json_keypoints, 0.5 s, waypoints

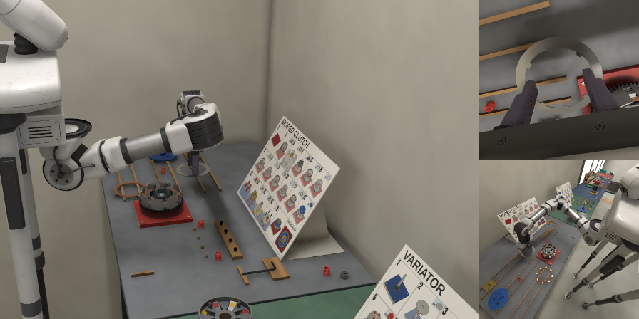R 629 263 99, 1 0 -100, -1 -100 0, 61. Base. Camera 229 -1472 903, 28 87 -40, 95 -30 3
{"arm": {"points": [627.6, 263.4, 218.7, 629.5, 303.3, 98.5, 628.7, 222.7, 98.8]}, "base": [0.0, 0.0, 0.000]}

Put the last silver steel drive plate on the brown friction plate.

{"arm": {"points": [526.1, 176.6, 239.0, 527.2, 217.1, 118.8, 526.3, 134.5, 119.3]}, "base": [-0.1, 0.1, 0.000]}
